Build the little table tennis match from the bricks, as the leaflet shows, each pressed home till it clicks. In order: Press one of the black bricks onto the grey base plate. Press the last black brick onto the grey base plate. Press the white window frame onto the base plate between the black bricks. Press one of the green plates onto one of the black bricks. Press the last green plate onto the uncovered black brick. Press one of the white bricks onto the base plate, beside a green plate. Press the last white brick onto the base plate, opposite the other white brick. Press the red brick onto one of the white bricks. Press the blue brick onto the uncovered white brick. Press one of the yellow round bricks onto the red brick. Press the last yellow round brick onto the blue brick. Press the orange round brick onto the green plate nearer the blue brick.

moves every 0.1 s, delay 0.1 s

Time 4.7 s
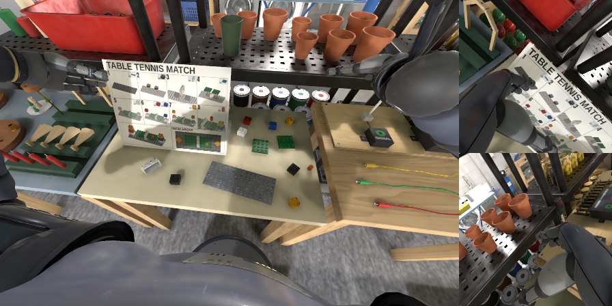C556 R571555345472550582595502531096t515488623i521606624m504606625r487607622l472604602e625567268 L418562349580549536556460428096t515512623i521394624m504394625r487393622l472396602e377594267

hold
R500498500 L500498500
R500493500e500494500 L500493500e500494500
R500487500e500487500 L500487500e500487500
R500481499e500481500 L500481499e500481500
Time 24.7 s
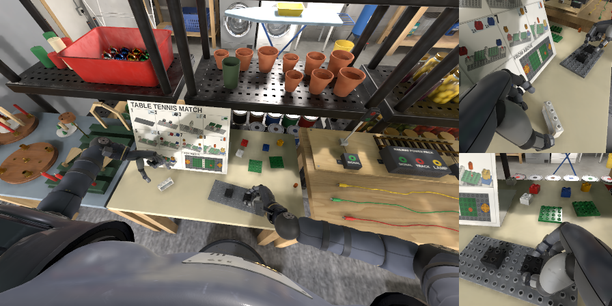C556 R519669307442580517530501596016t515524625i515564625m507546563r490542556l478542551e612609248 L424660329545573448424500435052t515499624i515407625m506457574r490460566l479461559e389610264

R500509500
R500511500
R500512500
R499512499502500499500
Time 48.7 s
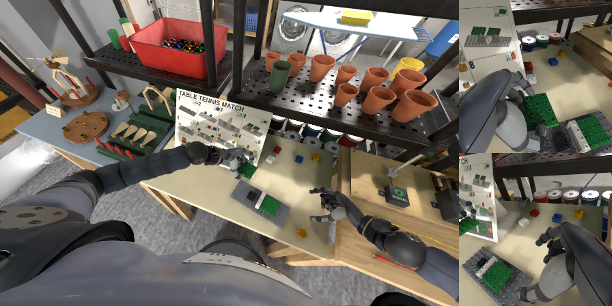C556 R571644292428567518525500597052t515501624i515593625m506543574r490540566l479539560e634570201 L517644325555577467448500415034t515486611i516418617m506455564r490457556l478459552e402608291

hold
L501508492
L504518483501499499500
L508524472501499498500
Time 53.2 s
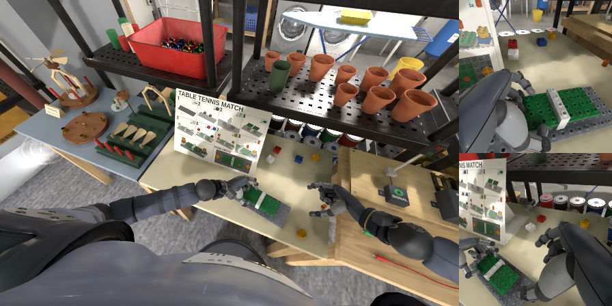C556 R567636294431571514517498598048t515503625i515590626m506543574r490540566l479539560e637563207 L523668309560575471451506413037t517487612i517416619m506455564r490457556l478459552e408622273

R490492506501495496500t500511500i500488500m500500498r500500498l500501498 L501498500t498508509i499494504m500501505r500502504l501502503
R490493507501495497500t500501500i500498500m500500501r500500501l500501500 L500498501t499507507m500501507r500501503l501503503
R486494512502494495500t500509499i500490499m500500499r500500499l500500499 L500497501t500504503m500500506r500501506l501502503
R480496520502491493500t500498500i500502500m500500501r500500501l500500501e498527517 L500496500t501502501i499500500m500500504r500501505l501501503
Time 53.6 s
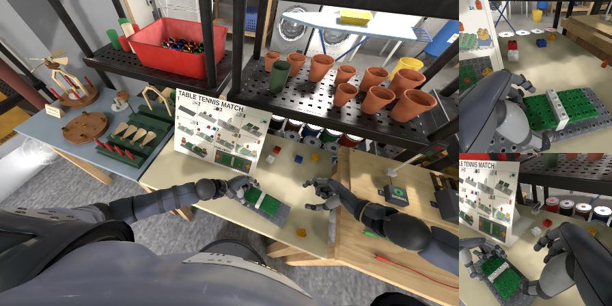C556 R563633297433574511511495599033t515513625i515580626m506543573r490540565l479539559e637564211 L523667309560575471451506413050t516496623i516408625m506456569r490459560l479461555e408621273

R479499528503488491500e495535527 L498494500t500502500m500500503r500501505
R487509534503486489500l500500501e494532535 L492490502499499500500t498502500r500500502l500500502
R496517538503485488500e493525540 L483486505498498499500r500500501
R503522538504485489500 L468484506498496498500
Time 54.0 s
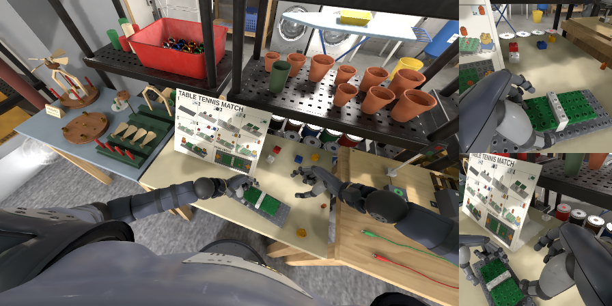C556 R556634308442582504494491599035t515512625i515581625m506543574r490540566l479539560e635576223 L522664309560575471451506413052t516499624i515407625m506456574r490460565l479462558e406620274

R507524537504485489500 L455485506498494498500l500499501
R510526535504485488500 L447491505497493498500
R511526534504485488500 L445496504497493498500
R511526534504485488500 L444497503497494498500
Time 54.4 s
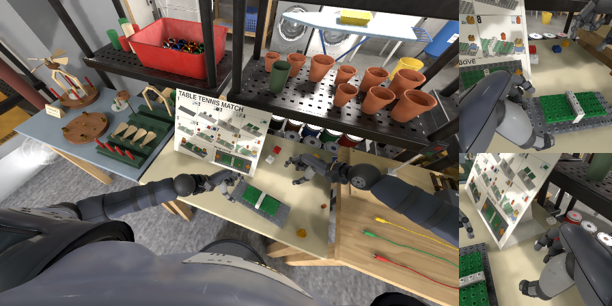C556 R559645323456590496470489595036t515511625i515582625m506543574r490540566l479539560e631584239 L505659312564572474459504409052t515499624i515407625m506456574r490460566l478461559e391611270

R509525535504485488500 L444494502498494497500
R506524536504485488500 L445493503498493497500
R501522537504486488500 L446494504497493498500
R493515538505486489500 L448496506497494498500
